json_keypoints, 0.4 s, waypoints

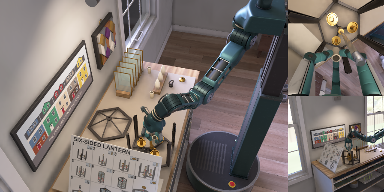R 391 505 1029, 0 0 -100, -94 -35 0, 19, tips 0 -17 152, 15 9 152, -15 9 152. Base. Camera 174 1265 2116, 23 -66 -71, -95 -30 -3
{"arm": {"points": [391.3, 505.0, 1149.1, 409.3, 512.0, 1029.1, 373.2, 498.6, 1029.1], "thumb": [0.0, -17.2, 151.8], "index": [15.5, 8.9, 152.4], "middle": [-15.3, 8.8, 152.0]}, "base": [0.0, 0.0, 0.000]}

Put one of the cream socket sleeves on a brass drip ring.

{"arm": {"points": [391.9, 506.8, 1100.6, 402.6, 508.9, 980.5, 380.2, 500.6, 980.7], "thumb": [0.0, -9.5, 148.2], "index": [3.4, 2.5, 146.4], "middle": [-5.2, 3.8, 147.0]}}
